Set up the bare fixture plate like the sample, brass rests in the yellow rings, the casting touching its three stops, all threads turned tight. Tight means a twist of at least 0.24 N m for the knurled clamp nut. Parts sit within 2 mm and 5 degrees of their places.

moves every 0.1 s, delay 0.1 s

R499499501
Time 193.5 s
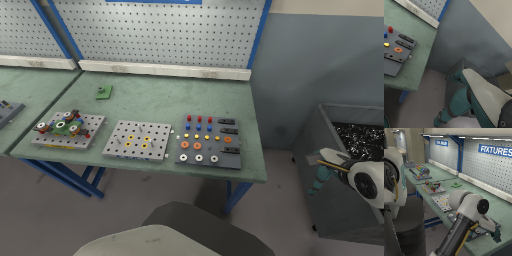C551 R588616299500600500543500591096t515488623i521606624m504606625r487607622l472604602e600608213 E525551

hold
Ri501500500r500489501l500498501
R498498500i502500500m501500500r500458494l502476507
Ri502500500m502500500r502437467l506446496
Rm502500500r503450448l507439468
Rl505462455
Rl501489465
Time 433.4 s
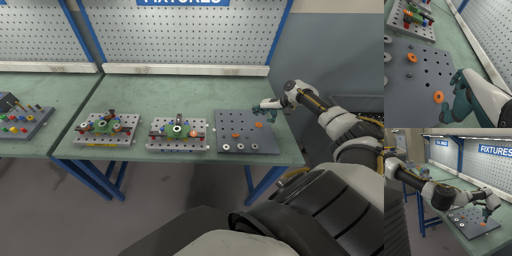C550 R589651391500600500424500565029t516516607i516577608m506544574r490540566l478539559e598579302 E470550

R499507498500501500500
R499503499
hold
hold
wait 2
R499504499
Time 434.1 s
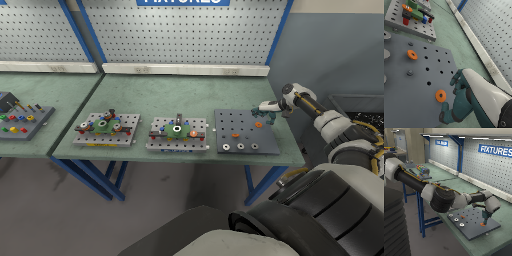C550 R589654391500600500424500566029t516516607i516577608m506544574r490540566l478539559e597582302 E470550

R499511500
R498517500
R498518500
R498515499
R499510499
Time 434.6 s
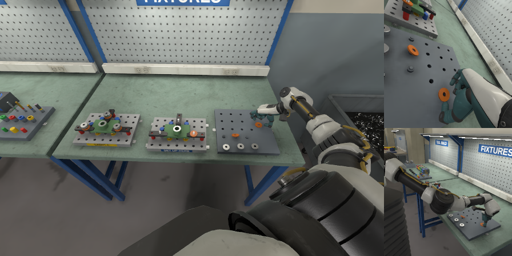C550 R589660392500600500424500566029t516516607i516577608m506544574r490540566l478539559e592588303 E470550

R499504498
hold
hold
hold
Rt501506499i500495500
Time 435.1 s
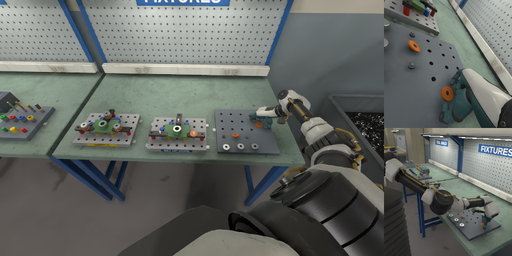C550 R589664392500600500424500566029t516516607i516577608m506544574r490540566l478539559e590590304 E470550

hold
Ri501495500
Ri501495500
Rt500501500i500495500
Rt500499500i500495500
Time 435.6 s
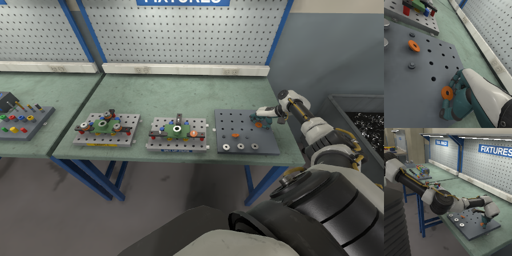C550 R589664392500600500424500566019t516522606i517570608m506544574r490540566l478539559e590590304 E470550

Ri500499500
Rt500502500i500498499m500500499r500500499
Rt500504499i500498498m500500497r500500497l501501498
hold
Rt501504499i501495499m500500497r500500497l501500497
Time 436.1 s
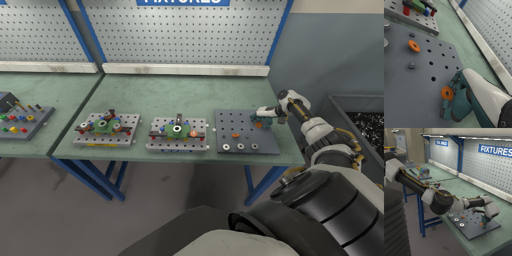C550 R589664392500600500424500566018t516523606i517568607m506544572r490541564l479540558e590590304 E470550

Ri501494499m500500497r500500497l500500498
Rt500504499m500500497r500500497l500500498
Rt500505498i501493498m500500497r500500497l500500498
hold
Rt500506498m500500497r500501497l500501498
hold
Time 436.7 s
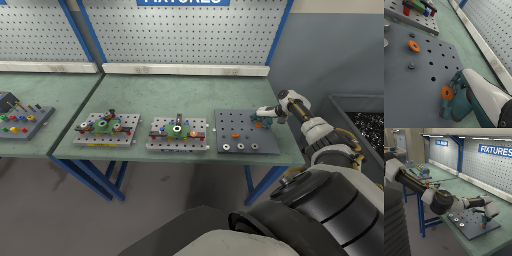C550 R589664392500600500424500566018t517523607i517568608m506544567r490540560l479540554e590590304 E470550

R499498499m500500497r500501498l500501498
R499497499
Rm500501498r499501498l500501498
R499496498
hold
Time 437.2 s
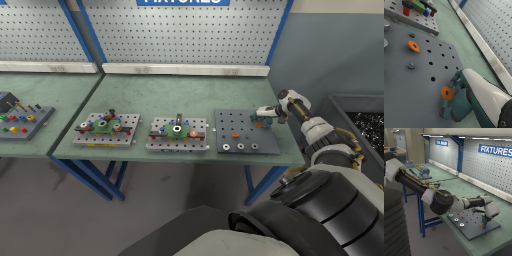C550 R589663392500600500424500566018t517523607i517568608m506544563r490542557l478541552e590590304 E470550

R499496498
hold
R498496499
R498495498
R499491498
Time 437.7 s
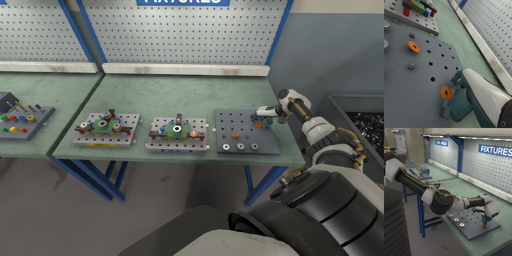C550 R589663392500600500424500566018t517524607i517568608m506545563r490542556l478542551e591590304 E470550

R499484498500499500500
R496471499500498500500
R492459498500498500500
R481454495500497500500
R469457493500496500500
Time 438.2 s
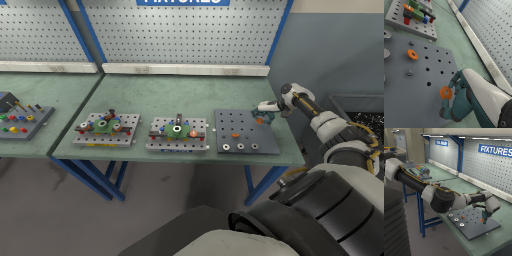C550 R587653392500600500423500564018t517524607i517568608m506545563r490542556l478542551e597582302 E470550

R456467491500496500500
R449479489500496500500
R445489488500496500500
R444495489500496501500
R444499490500496501500
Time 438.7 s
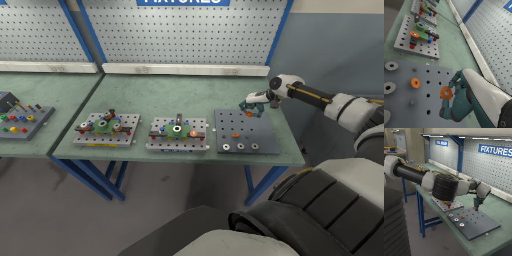C550 R566639388501600500419501558018t517524607i517568608m506545563r490542556l478542551e603566301 E470550

R444499490500496500500
R443498490500496500500
R443498490500496500500
R442498490500496500500
R443498490501496500500
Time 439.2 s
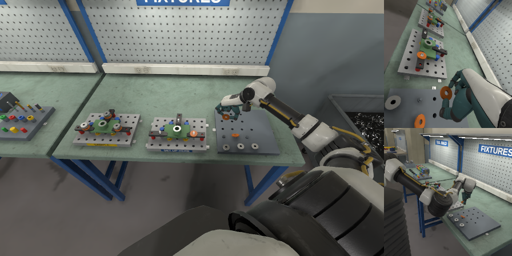C550 R537639384500600500415500552018t517524607i517568608m506545563r490542556l478542551e592592300 E470550

R444499490501496500500t499506497i501493497r500501500
R445499490500496500500
R443499490500496500500
R444499490500496500500
R444499489500496500500
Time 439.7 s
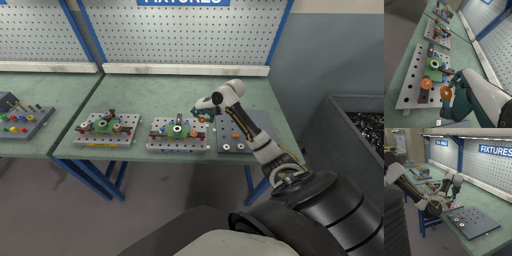C550 R509638379500600500411500546018t516524607i517568608m506545563r490543556l478542551e563615302 E470550

R444498489500496500500
R444498489500496500500
R445499490500496500500
R448501490500496500500
R452503490501497500500
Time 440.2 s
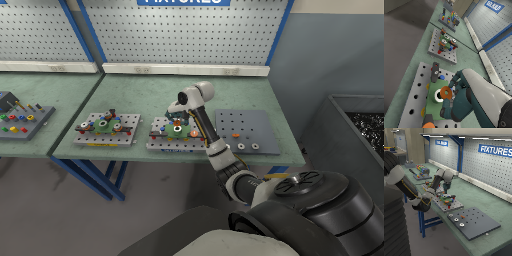C550 R481639375500600500408500540018t516524607i517568608m506545563r490543556l478542551e528622300 E470550

R460506491501497500500
R471508494
R484510496500499500500
R494510497
R499509499
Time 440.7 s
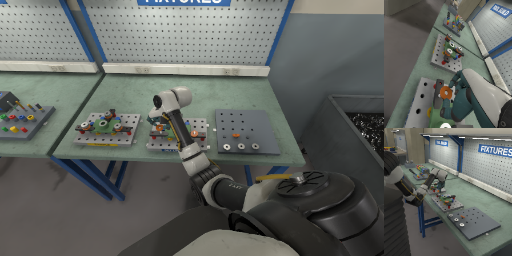C550 R463643372500600500407500536017t516524607i517568608m506545563r490543556l478542551e511621296 E470550

R500508499
hold
hold
R499498499
hold
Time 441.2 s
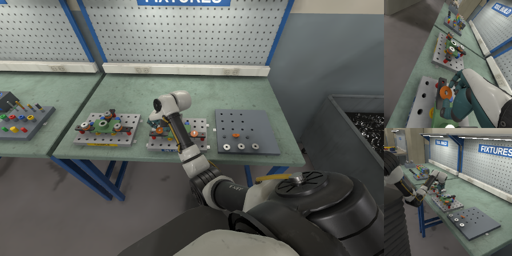C550 R463647372500600500407500536017t516524607i517568608m506545563r490543556l478542551e511621295 E470550

hold
hold
hold
R500499499
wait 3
R501501499
R501504500
R501506500
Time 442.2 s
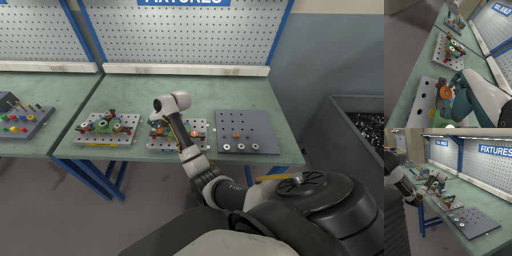C550 R463647372500600500407500536017t516524607i517568608m506545563r490543556l478542551e512621295 E470550

R500506499
R500506499
R501507498t501504499i501494498
R502505498t501502500
Ri501494498
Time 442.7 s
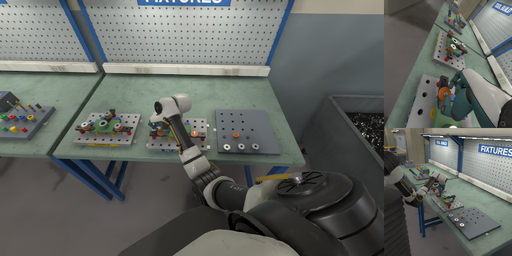C550 R463651372500600500407500536010t516530604i518565607m506545563r490543556l478542551e513622294 E470550

Rt501502500i501493498
hold
hold
hold
hold
R500498499500500500500
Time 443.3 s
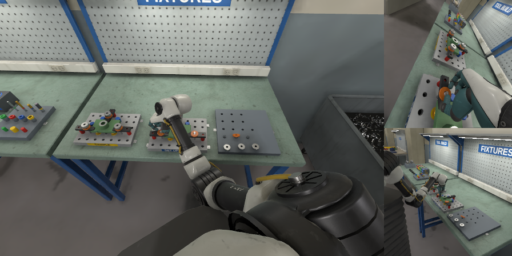C550 R463651373500600500407500536007t518532604i518565607m506545563r490543556l478542551e513622294 E470550

hold
hold
Rt500502500i501493498
hold
hold
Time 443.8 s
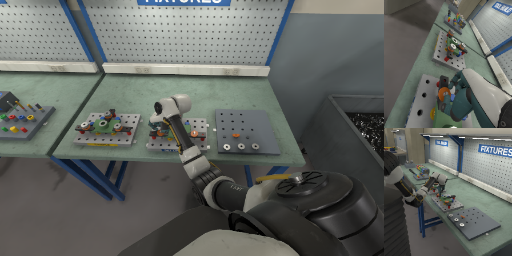C550 R463651373500600500407500536007t518532605i518564607m506545563r490543556l478542551e512621294 E470550

Ri501493497
hold
hold
hold
hold
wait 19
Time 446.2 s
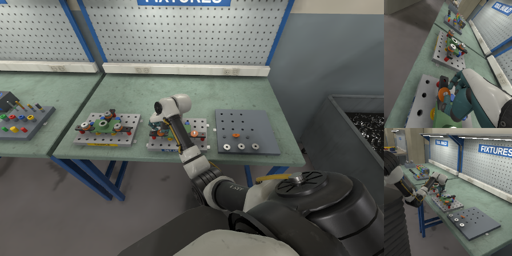C550 R462651373500600500407500536007t518532605i518563608m506545563r490543556l478542551e512621294 E470550

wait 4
Ri501496498
Rt500501500i500499500
Rt500498500i500502500
Rt500496500i500504500
R500499498t499492501i499508499m500500502r500499501l500499501
Rt497487502i498513499m500499506r500499502
Rt498489502i498509500r500498506l501498505
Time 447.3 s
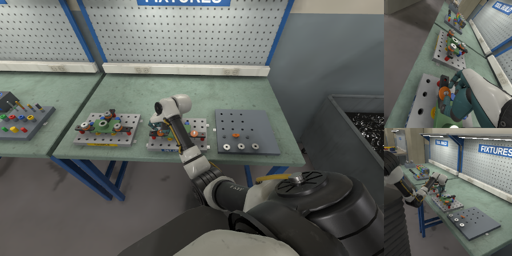C550 R463651373500600500407500536013t517528605i517568608m506545563r490543556l478541551e512622294 E470550

Rt499493501m500500506r500499504l501499503
Rt500497500i500501500m500500506l501499505
Rr500498503l500499504
R500496499t501499500r500498503
R500490499m500500501r500499503
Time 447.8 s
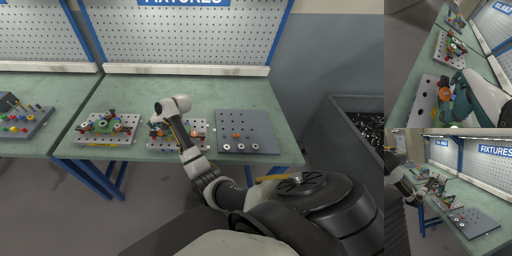C550 R463651373500600500407500536028t515517607i516577608m506544573r490540562l478539557e512622294 E470550

R500483499l501500501
R500477499r500501501
R499476498r500501501
R499479498r500501501
R499486498
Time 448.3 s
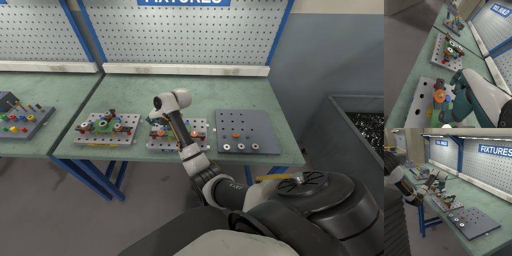C550 R463643373500600500407500536029t516517607i516577608m506544574r490540565l479539559e511620296 E470550

R500493499
R500497499
hold
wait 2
Rt500499502i499502504
Rt501493511i498509513
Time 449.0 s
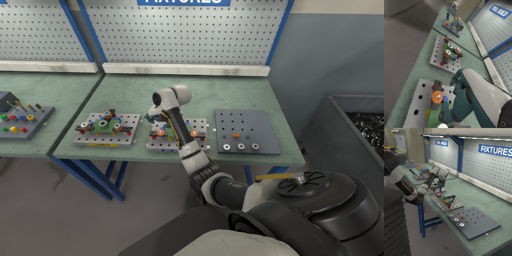C550 R463640373500600500407500536029t516517607i516578608m506544574r490540566l479539559e511620297 E470550

Rt502483516i499520516
Rt498476513i500520511
Rt499480505i501515503
Ri501508500
Rt499495499
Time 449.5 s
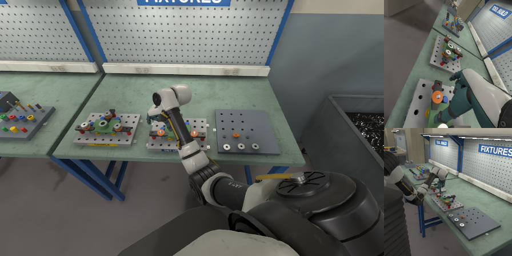C550 R463640373500600500407500536068t516491624i515604624m506544574r490540566l479539559e511620297 E470550

hold
hold
hold
R508496499500498500500t500512501i500488501
R520494499499497500500
R536494500498495500500t500514501i500487501
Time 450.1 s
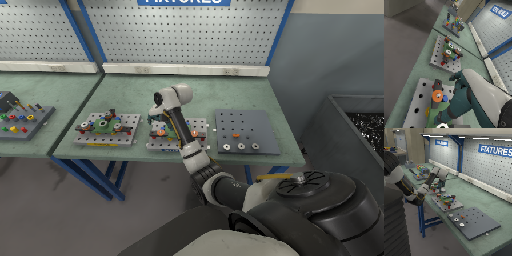C550 R465640373500600500406500535061t515494624i515597626m506544574r490540566l479539559e512620297 E470550

R549496500497492500500t500513500i500488500
R556497501497491500500t500513500i500488500
R557498500497491500500t500512500i500490500
R557498500497491500500t500504500i500497500
R556498500497491501500t500502500i500497500
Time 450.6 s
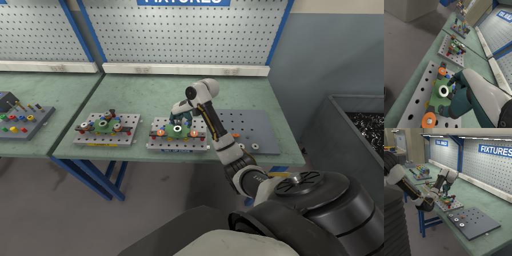C550 R490639373500600495402501521033t515513624i515580626m506544574r490540566l479539559e538620304 E470550

R556498500496491501500i500497500
R557499500496490500500t500506499i500491499m500500498r500500499l500501499
R556499501497491500500t500502500i500497500m500500501r500500501l500501500
R556498501497491500500i500502500m500500501r500500501l500500501
R557498500496491500500
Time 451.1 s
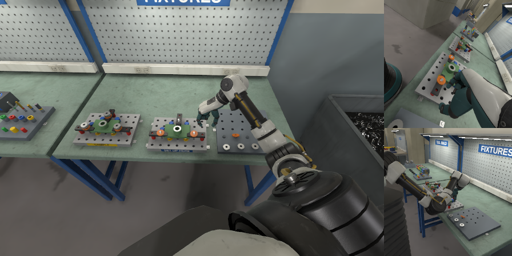C550 R520639373501599490400502505027t515517624i515574625m506543574r490540566l479539559e569608307 E470550

R555499500496491501500
R555502500497491501500
R551506500497492500500
R542510500497493500500
R530514500498494500500
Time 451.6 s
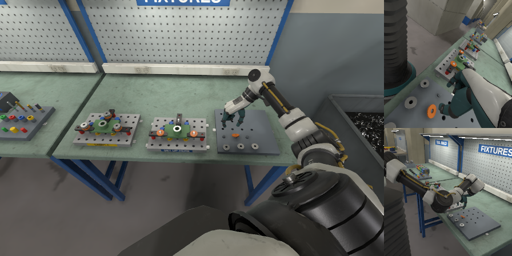C550 R547641373502599484401500490029t515516624i515577625m506544574r490540566l479539560e583594308 E470550

R516515499499496499500
R506513499499497499500
R501510499
R499508499
hold
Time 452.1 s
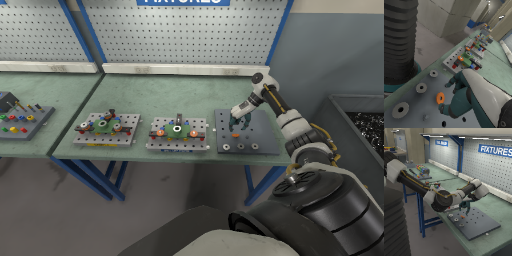C550 R554648373503598482401500484029t515516624i515577625m506544574r490540566l479539560e580596310 E470550

R499500498
hold
hold
R499498499
R499502499
R499509499
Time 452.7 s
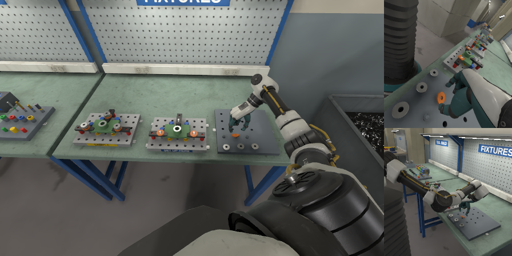C550 R554649373503598482401500484029t515516624i515577625m506544574r490540566l479539560e580596310 E470550

R499515499
R499518499
R499516499
R499512499
R499507499
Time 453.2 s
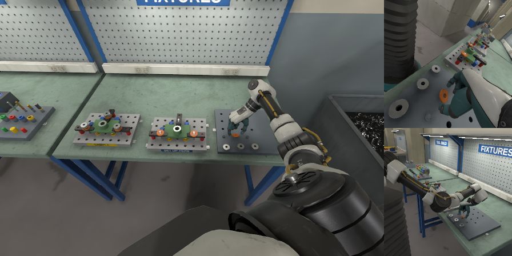C550 R554657373503598482401500484029t515516624i515577625m506544574r490540566l479539560e576599310 E470550

hold
hold
hold
Rt500505500i500495500
hold
Rt500505500i500495500
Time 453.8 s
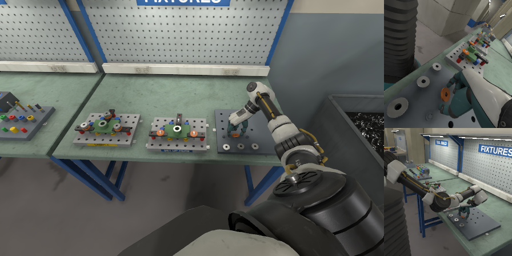C550 R554659373503598482401500484028t515517624i515576625m506544574r490540566l479539560e574600311 E470550

Rt500504500i500495500
Rt500504500i500495500
Rt500504500i500495500
Rt500501500i500498500
Rt500505499i500494499m500500499r500500499l500500499
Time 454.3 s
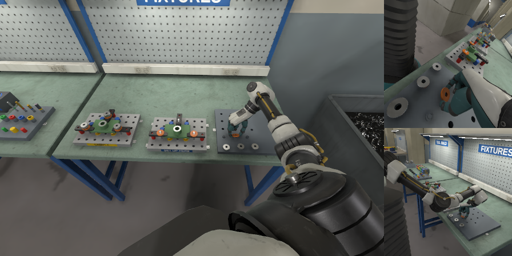C550 R554659373503598482401500484019t515523625i515570626m506544574r490540566l479539560e574600311 E470550

Rt501510498i501489497m500500497r500500497l501500497
Rt501513497i502486496
Ri502487497m500500497r500500497l501501497
Rt501514497i502487497m500500497r500500497l501500497
Rm500500497r500500497l500500498
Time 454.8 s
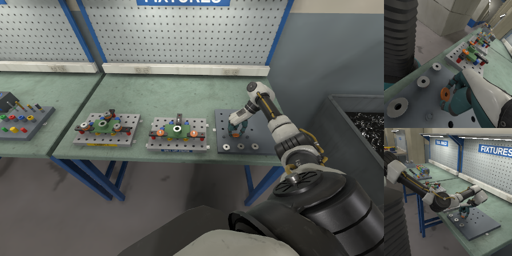C550 R554659373503598482401500484017t515524624i516568625m506544571r490540563l479539557e574600311 E470550

Rm500500497r500500497l500500498
hold
R500497498m500500497r500501497l500501498
R500492498
R499485499501501500500m500500497r500501498l500501498
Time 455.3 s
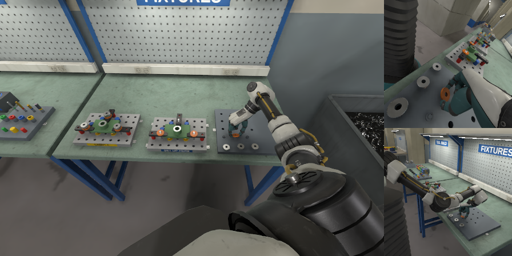C550 R554659373503598482401500484017t515524624i516569625m506544566r490540559l479540553e574600311 E470550

R497474499504501500500
R491465500506502500500m500501498r500501499l500501499
R479461501508502501500
R465464504510503501500
R454473506511503501500r499501499l500501499
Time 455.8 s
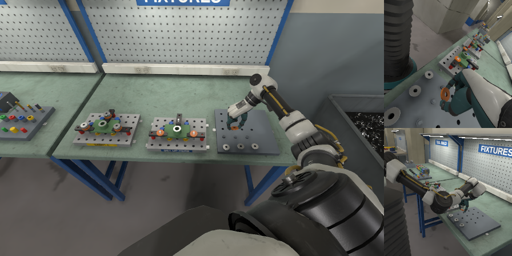C550 R548644375502600492401501487018t515524624i516569625m506545563r490542557l478541552e583595308 E470550

R448484508510503501500
R444492510510503502500
R443496511510504502500
R444498510511504501500
R444499509511503501500
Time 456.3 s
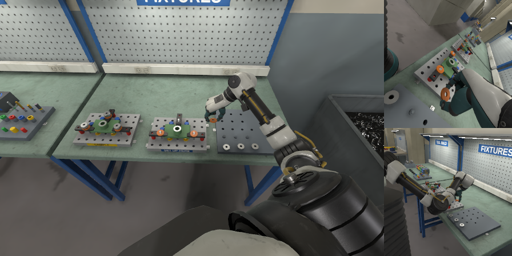C550 R522639381500600510400501493018t515524624i516569625m506545563r490542556l478542551e574603308 E470550

R445499509511503501500
R446499509511503501500
R448500509510503501500
R450501508510503500500
R460502506508503500500
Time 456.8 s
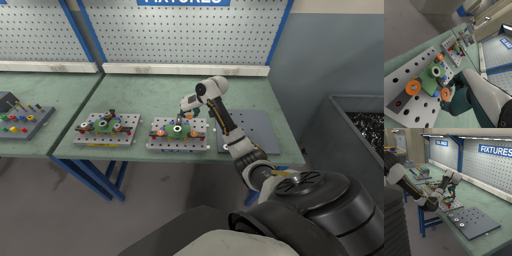C550 R494639387500596527400500499018t515524624i516569625m506545563r490542556l478542551e546616307 E470550

R469503504507502500500
R483506502
R492507500503500500500
R498508499
R500508499
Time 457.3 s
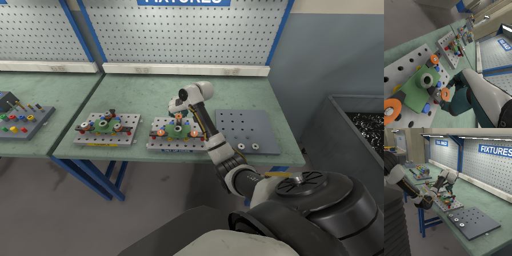C550 R483643390501594535400501501018t515524624i516569625m506545563r490542556l478542551e531619304 E470550

R500504499
hold
hold
hold
R500501498
R500504498
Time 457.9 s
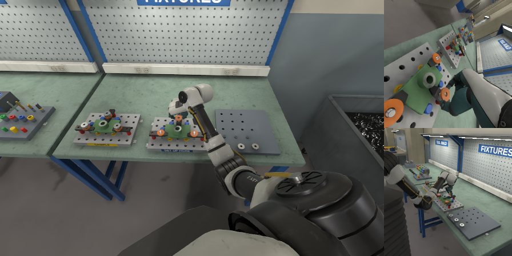C550 R483645390501593536400501501018t515524624i516569625m506545563r490542556l478542551e531620303 E470550

R500506498
R499506499
R499506499
R499506499
R500503498
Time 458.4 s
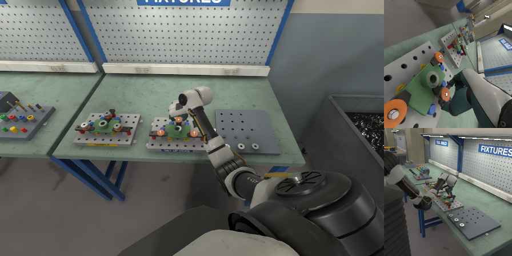C550 R483648390501593536400501501018t515524624i516569625m506545563r490542556l478542551e531620302 E470550

hold
hold
hold
R499498499500503500500t501507499i500493499
R499498499500506500500t500499500i500499500
